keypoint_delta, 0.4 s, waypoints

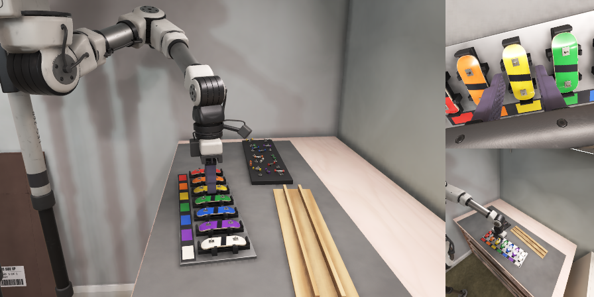R -36 333 737, 0 100 0, 14 0 -99, 40. Base. Camera 375, -1 31 95, 100 2 0

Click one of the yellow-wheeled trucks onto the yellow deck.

R530459521498500495500500506 B500500500
